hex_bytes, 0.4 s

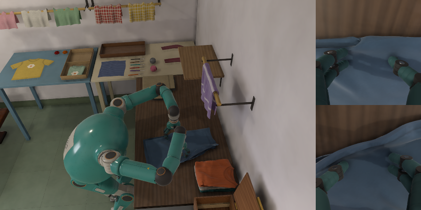R 69 1363 1014, -2 100 -1, -99 -2 -16, 70, tips 0 -44 146, 12 43 147, -12 42 147. L 41 1363 1192, -2 100 -1, 99 2 15, 70, tips 0 44 146, 12 -43 147, -12 -43 147. Base. Camera 2170, -3 67 74, 100 5 0

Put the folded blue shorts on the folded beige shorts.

7F97F681F80080080071B8008008008008008008008008007FE7FF813800800800713800800800800800800800800800800800800
